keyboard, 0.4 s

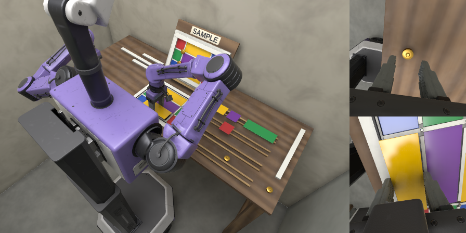R -86 775 668, -7 100 -2, 63 6 77, 54. L -433 754 910, 0 100 0, 63 0 77, 41. Base. Camera 819, 0 79 62, 100 0 0

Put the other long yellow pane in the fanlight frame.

R> d1 f10 j1 x10
